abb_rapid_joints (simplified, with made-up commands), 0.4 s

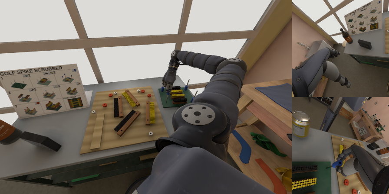R joints 67 97 -77 77 126 -101 -123, 293 -581 158, 0 0 -100, -23 97 0, 16, tips 14 30 124, 23 59 125, 6 62 126, -11 43 56, -22 42 51. L joints 4 118 36 118 111 -79 42, 400 304 462, 0 0 -100, -100 0 0, 96, tips 15 12 123, 21 -106 124, 4 -106 125, -13 -107 122, -28 -104 102. Torso joints 776. Base. Head -52 44. Camera 100 -65 603, 44 -57 -70, -79 -61 0
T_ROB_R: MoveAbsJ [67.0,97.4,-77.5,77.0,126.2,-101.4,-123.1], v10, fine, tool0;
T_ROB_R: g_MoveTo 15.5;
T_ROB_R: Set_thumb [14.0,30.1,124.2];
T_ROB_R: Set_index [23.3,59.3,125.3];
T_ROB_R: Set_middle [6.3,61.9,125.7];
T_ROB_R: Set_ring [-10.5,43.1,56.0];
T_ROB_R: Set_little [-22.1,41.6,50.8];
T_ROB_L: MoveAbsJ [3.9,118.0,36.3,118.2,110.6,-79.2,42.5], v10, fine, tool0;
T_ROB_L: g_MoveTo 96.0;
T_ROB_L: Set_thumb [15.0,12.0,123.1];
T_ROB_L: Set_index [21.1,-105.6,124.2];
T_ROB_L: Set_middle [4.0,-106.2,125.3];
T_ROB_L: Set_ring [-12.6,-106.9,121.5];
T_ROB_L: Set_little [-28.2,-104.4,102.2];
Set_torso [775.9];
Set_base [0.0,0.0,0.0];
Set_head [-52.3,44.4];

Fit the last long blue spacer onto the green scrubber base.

T_ROB_R: MoveAbsJ [61.5,94.2,-83.9,74.2,128.4,-92.0,-129.7], v200, fine, tool0;
T_ROB_R: g_MoveTo 0.3;
T_ROB_R: Set_thumb [14.0,38.4,121.9];
T_ROB_R: Set_index [22.7,55.2,124.0];
T_ROB_R: Set_middle [6.3,55.9,123.8];
T_ROB_R: Set_ring [-10.7,43.4,55.9];
T_ROB_R: Set_little [-21.6,41.1,51.5];
T_ROB_L: MoveAbsJ [3.9,117.9,36.3,118.2,110.6,-79.2,42.5], v10, fine, tool0;
